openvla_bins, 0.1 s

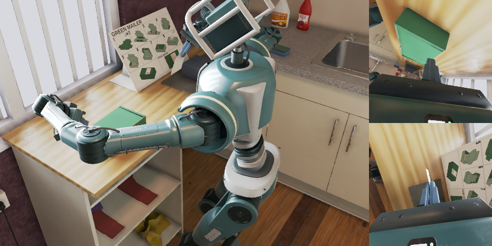R -8 -306 1671, -52 70 48, -72 -67 19, 0. L -369 -1 1395, 38 26 89, -91 -8 41, 0. Base. Camera 1832, -1 -81 -59

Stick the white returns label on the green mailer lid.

114 138 114 129 126 128 1 128 128 128 128 128 128 0 128 128 128
